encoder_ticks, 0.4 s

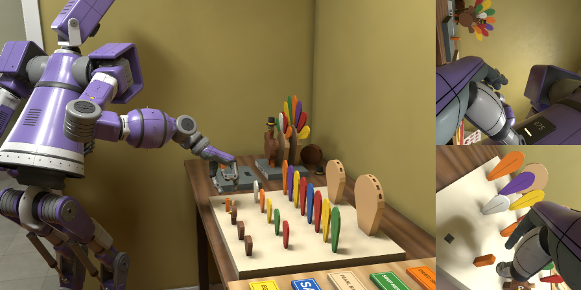R joints -48 8 66 124 28 -50 26, -23 -605 97, -28 -25 -93, 52 -85 7, 13, tips 15 27 124, 15 67 126, 7 43 74, -10 40 66. L joints -12 18 -13 110 130 -92 8, 104 34 178, -57 -44 70, -57 82 4, 96, tips 15 12 123, 21 -106 124, 4 -106 125, -13 -107 122. Torso joints 420. Base. Camera -1215 -1027 583, 90 34 -27, 35 -94 -3
1502,2139,2799,3461,2361,1484,2343,13,15,27,124,15,67,126,7,43,74,-10,40,66,1917,2253,1895,3297,3522,1004,2134,96,15,12,123,21,-106,124,4,-106,125,-13,-107,122,420,0,0,2048

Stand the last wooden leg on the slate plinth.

1514,2138,2789,3453,2346,1487,2343,13,15,27,124,15,66,125,7,44,74,-10,40,65,1917,2253,1895,3297,3522,1004,2134,96,15,12,123,21,-106,124,4,-106,125,-13,-107,122,420,0,0,2048
